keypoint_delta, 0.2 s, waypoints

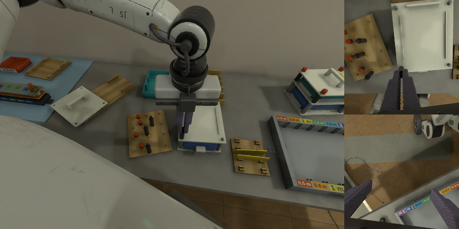R 498 278 -51, 0 100 0, -69 0 72, 128. L 30 373 250, 0 100 0, 100 0 -1, 6. Base. Head 29 52. Camera 496, 0 78 62, 100 0 0

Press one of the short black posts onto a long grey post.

R501500503500499499500500499 L500498501494500498506500498
